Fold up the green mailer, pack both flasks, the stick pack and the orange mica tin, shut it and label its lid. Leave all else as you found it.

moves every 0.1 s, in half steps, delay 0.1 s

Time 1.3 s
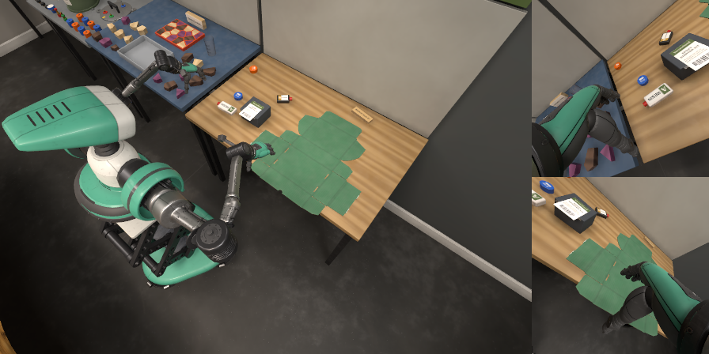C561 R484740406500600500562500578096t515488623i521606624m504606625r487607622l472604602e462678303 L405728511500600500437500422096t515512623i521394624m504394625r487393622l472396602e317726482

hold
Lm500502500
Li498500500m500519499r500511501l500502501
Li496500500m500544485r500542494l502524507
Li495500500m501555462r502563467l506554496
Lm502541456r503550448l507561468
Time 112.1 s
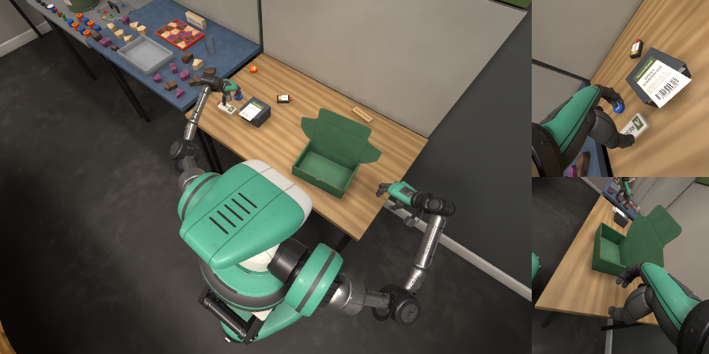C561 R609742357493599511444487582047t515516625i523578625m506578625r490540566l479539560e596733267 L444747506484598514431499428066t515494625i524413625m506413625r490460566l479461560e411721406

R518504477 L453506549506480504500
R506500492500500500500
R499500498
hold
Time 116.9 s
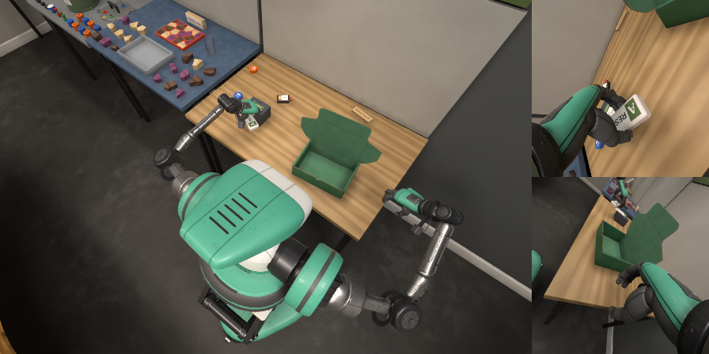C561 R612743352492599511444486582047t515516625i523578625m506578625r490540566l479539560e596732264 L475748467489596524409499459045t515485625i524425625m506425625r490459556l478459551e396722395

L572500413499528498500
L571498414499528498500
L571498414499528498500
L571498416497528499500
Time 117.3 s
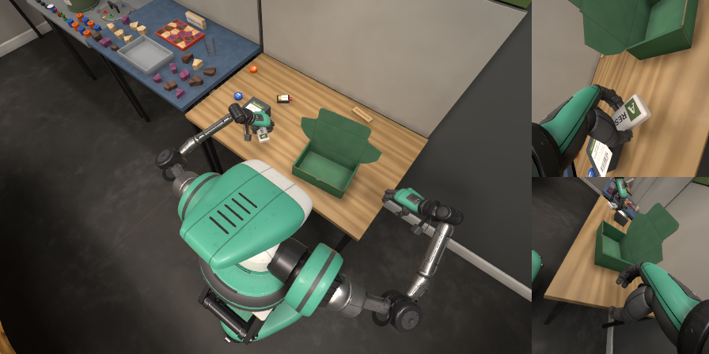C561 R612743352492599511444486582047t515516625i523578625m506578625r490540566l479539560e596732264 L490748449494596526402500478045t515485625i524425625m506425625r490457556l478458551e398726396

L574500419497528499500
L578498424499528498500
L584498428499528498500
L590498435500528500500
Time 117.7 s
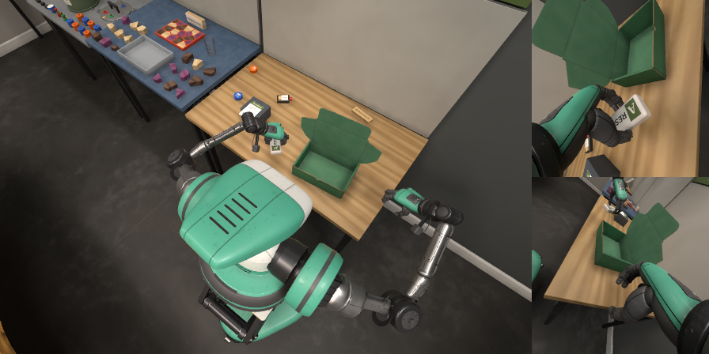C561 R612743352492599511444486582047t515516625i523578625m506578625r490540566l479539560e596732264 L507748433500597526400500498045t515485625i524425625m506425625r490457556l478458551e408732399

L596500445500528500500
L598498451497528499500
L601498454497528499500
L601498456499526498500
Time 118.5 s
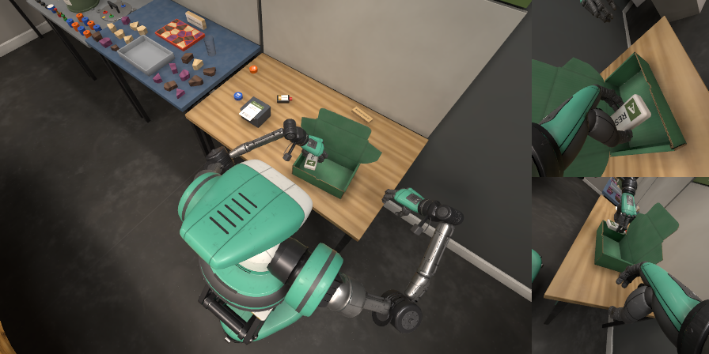C561 R612743352492599511444486582047t515516625i523578625m506578625r490540566l479539560e596732264 L546748415508597524406499535045t515485625i524425625m506425625r490457556l478458551e443738405

L602498458499526498500
L595498462499526498500
L560498476501516497500
L521500493501506497500
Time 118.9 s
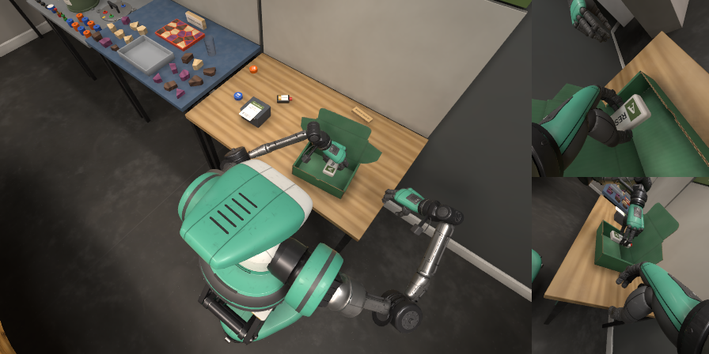C561 R613743352492599511444486582047t515516625i523578625m506578625r490540566l479539560e596732264 L567748406512597522415499552045t515485625i524425625m506425625r490457556l478458551e466735403

hold
L496498501
hold
hold
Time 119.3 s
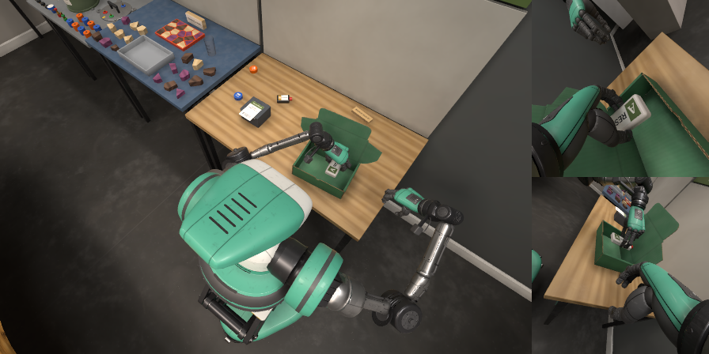C561 R612743353492599511444486582047t515516625i523578625m506578625r490540566l479539560e596732264 L567748406513597522415500553045t515485625i524425625m506425625r490457556l478458551e466735403

L500542500
L500582500
L498602501
L498586501
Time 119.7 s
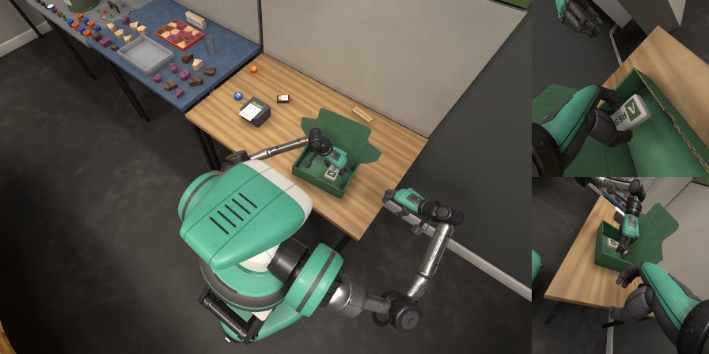C561 R612743352492599511444486582047t515516625i523578625m506578625r490540566l479539560e596732264 L568761406513597522415500553045t515485625i524425625m506425625r490457556l478458551e463740400

L498568501
L499546498
L499522498
hold
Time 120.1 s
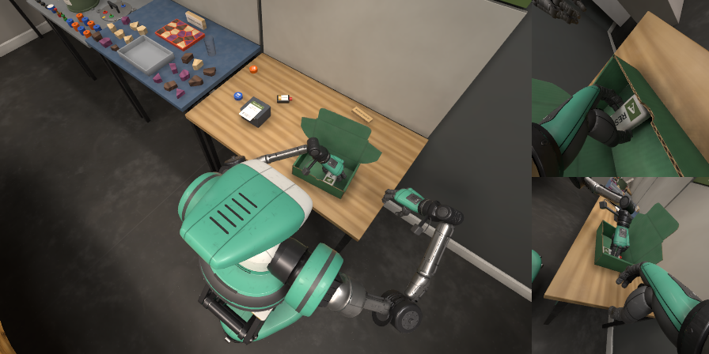C561 R612743352492599511444486582047t515516625i523578625m506578625r490540566l479539560e596732264 L568772406513597522415500552045t515485625i524425625m506425625r490457556l478458551e461744398

hold
hold
hold
L498500501
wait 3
Lt501491499i500505499m499505499
Lt501500500i500501500m500501500
Lt500501500i500499500m500499500
Lt500501500i500498500m500498500
Lt500501500i500498500m500498500
Lt500502500i500497500m500497500
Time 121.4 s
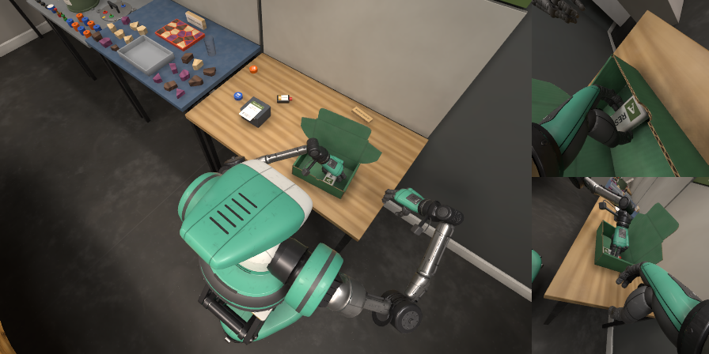C561 R612743352492599511444486582047t515516625i523578625m506578625r490540566l479539560e596732264 L567772406513597522415500552050t515487625i524422625m506422626r490457556l478458551e461744398

Lt500503500i500497500m500497500
Lt500501500i500497500m500497500r500501502l500501501
Lr500502506l501502505
Lt500499500r500501504l500501503
Lr500503504l501501505
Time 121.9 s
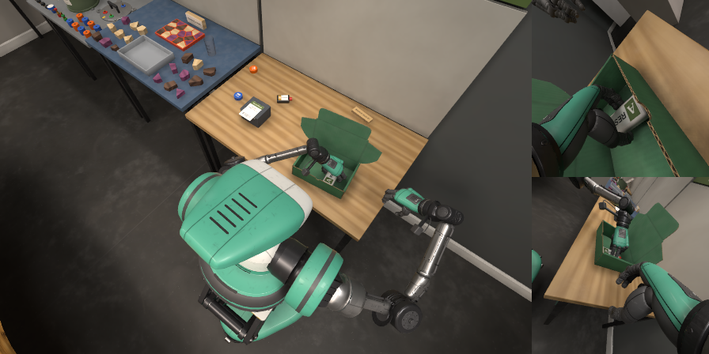C561 R612743352492599511444486582047t515516625i523578625m506578625r490540566l479539560e596732264 L567772406513597522415500552055t515489625i524419625m506419626r490459560l478460554e461744398

L500498500r500502504l501501504
L500494500
L500490500l500501502
L500476500r500500502
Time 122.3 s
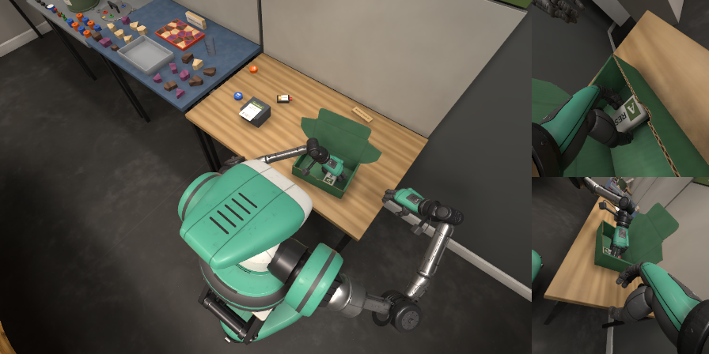C561 R612743352492599511444486582047t515516625i523578625m506578625r490540566l479539560e596732264 L567772406513597522415500552054t515488625i524419625m506419626r490461564l479461558e461744398

L500454500r500499501l500500501
L500424500r500499501
L498402501r500499501
L480406511498492501500
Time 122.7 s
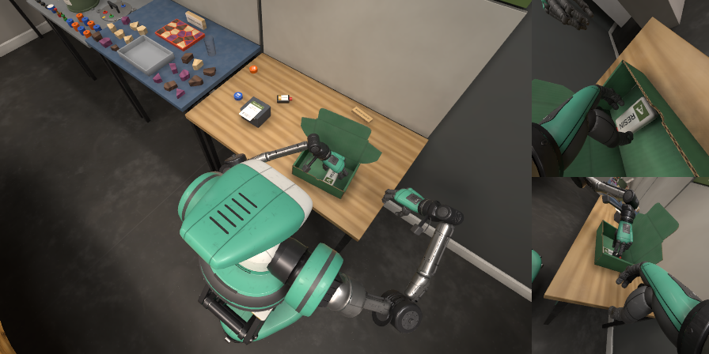C561 R612743352492599511444486582047t515516625i523578625m506578625r490540566l479539560e596732264 L567760406514597522415500553054t515488625i524419625m506419626r490460565l478461559e463739401

L450432527497478499500
L421466541497468499500
L408486547497462497500
L405496550497460497500
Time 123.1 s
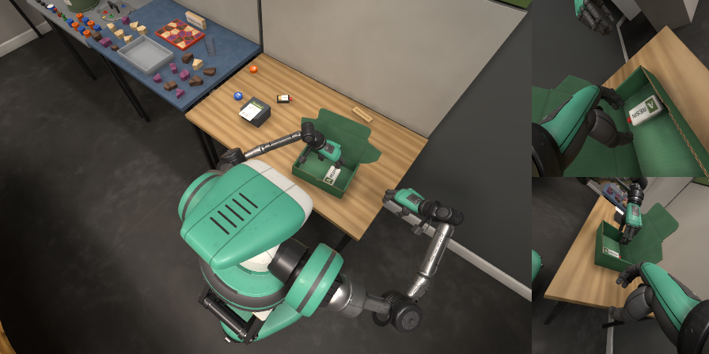C561 R612743352492599511444486582047t515516625i523578625m506578625r490540566l479539560e596732264 L556748412511597523407501538054t515488625i524419625m506419626r490460566l478461560e452738404

L405500550496460499500
L405500550496460499500
L404500548497460499500
L404500548497460499500
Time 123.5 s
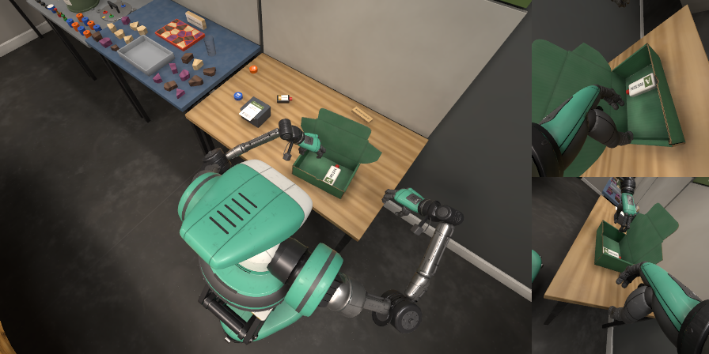C561 R612743352492599511444486582047t515516625i523578625m506578625r490540566l479539560e596732264 L536748422507597523401505510054t515488625i524419625m506419626r490460566l478461560e432740404

L405500550497462499500
L407500550497462499500
L407500550497460499500
L404500548497460499500
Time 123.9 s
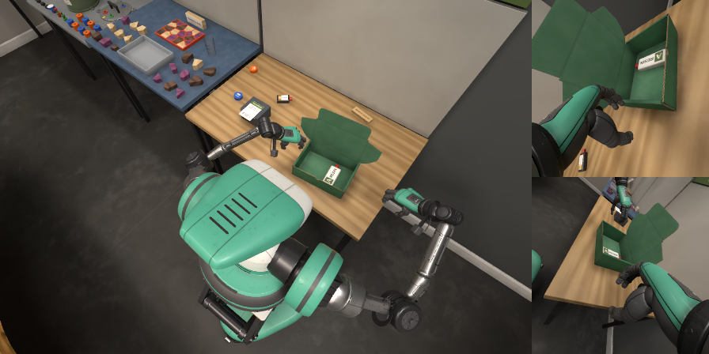C561 R612743352492599511444486582047t515516625i523578625m506578625r490540566l479539560e596732264 L516748433502598522402507481054t515488625i524419625m506419626r490460566l478461560e414736400

L405500550497460497500
L405500550497460499500
L405498550497462499500
L405498550496462499500
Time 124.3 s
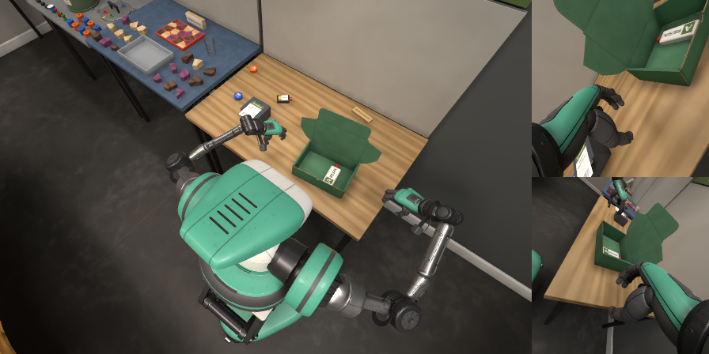C561 R612743352492599511444486582047t515516625i523578625m506578625r490540566l479539560e596732264 L496748443498598520412508454054t515488625i524419625m506419626r490460566l478461560e398729394

L404500548496460499500e449474466
L405500550497460499500e463494464
L403500551497460499500
L403500551497460499500
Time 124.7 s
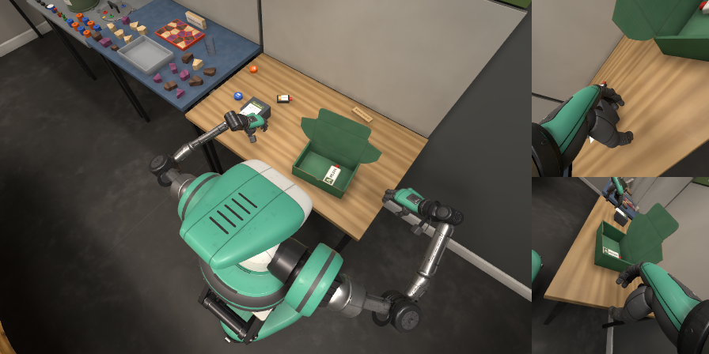C561 R612743352492599511444486582047t515516625i523578625m506578625r490540566l479539560e595732264 L476748453496599516428508431054t515488625i524419625m506419626r490460566l478461560e390726387

L403500551497460499500
L403500551497460499500
L403500551497458499500
L403502551497458499500
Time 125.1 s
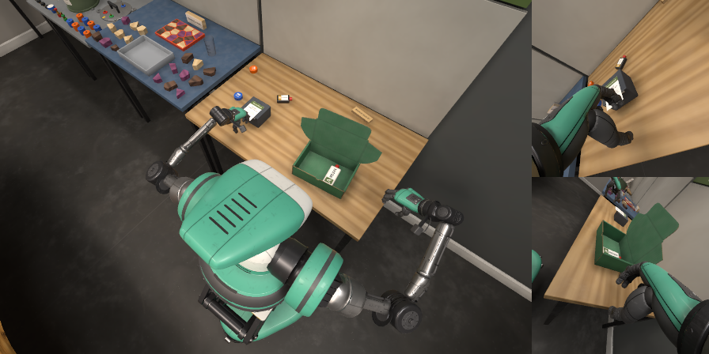C561 R612743352492599511444486582047t515516625i523578625m506578625r490540566l479539560e595732264 L456748464494599512451508413054t515488625i524419625m506419626r490460566l478461560e389731382

L403502551496460499500
L405502550496460499500
L405500550497460499500
L404500548497460499500
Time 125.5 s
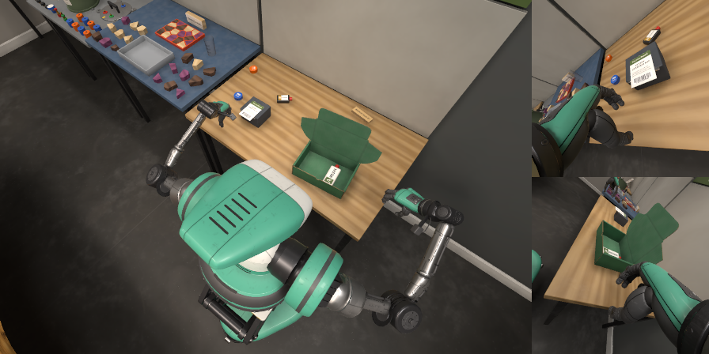C561 R612743352492599511444486582047t515516625i523578625m506578625r490540566l479539560e595732264 L437748474493599507478506403054t515488625i524419625m506419626r490460566l478461560e389731381

L402498549497460499500e498482513
L403498551497460499500e497474518
L406500552497460499500e501472521
L405500550497460499500e501466523
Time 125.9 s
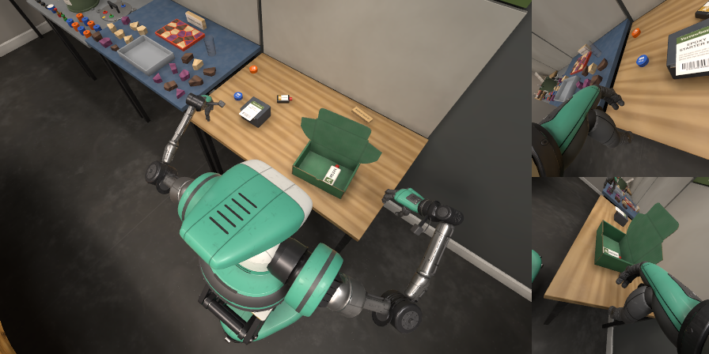C561 R612743352492599511444486582047t515516625i523578625m506578625r490540566l479539560e596732264 L416748484493600503506503400054t515488625i524419625m506419626r490460566l478461560e388726385

L405500550497460499500
L407500550497462499500
L411500550497464499500
L425500540500470500500
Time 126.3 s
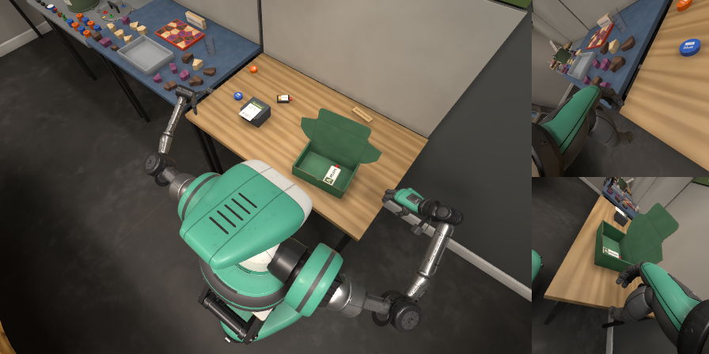C561 R612743352492599511444486582047t515516625i523578625m506578625r490540566l479539560e596732264 L397748494495600498534500406054t515488625i524419625m506419626r490460566l478461560e390717391

L457498523501482502500
L487500506
hold
hold
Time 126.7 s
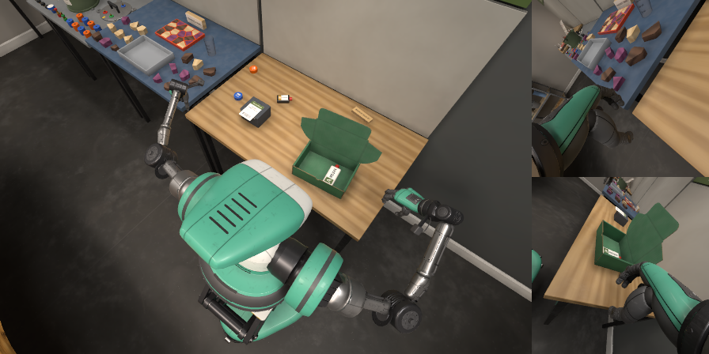C561 R612743352492599511444486582047t515516625i523578625m506578625r490540566l479539560e596732264 L389748498495600497544500410054t515488625i524419625m506419626r490460566l478461560e391714394

hold
hold
hold
L503500501
hold
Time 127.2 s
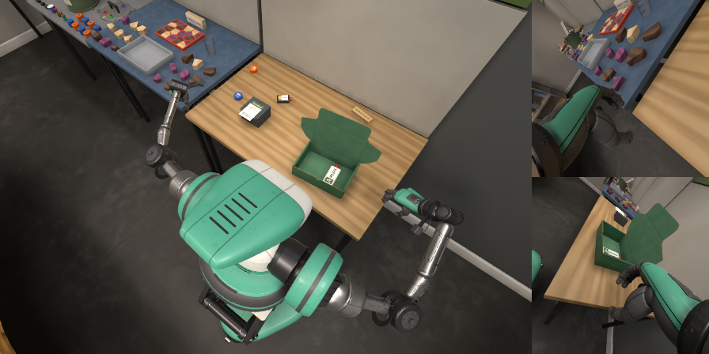C561 R612743352492599511444486582047t515516625i523578625m506578625r490540566l479539560e596732264 L389748498495600498544500410054t515488625i524419625m506419626r490460566l478461560e391714394

L500500500
hold
hold
B500501497
B499504491
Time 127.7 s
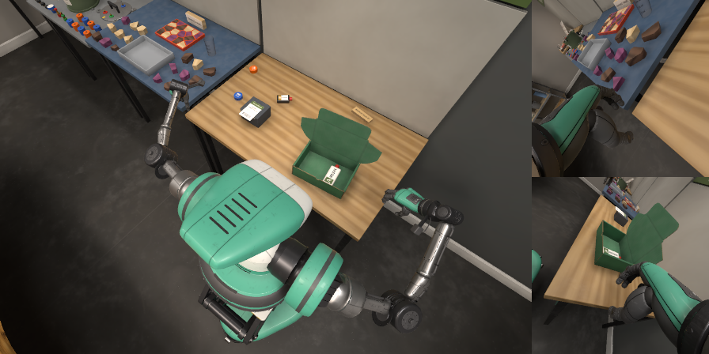C561 R612743352492599511444486582047t515516625i523578625m506578625r490540566l479539560e596732264 L389748499495600497544500410054t515488625i524419625m506419626r490460566l478461560e391714394

B498507482
B498511474
B498514466
B497517458
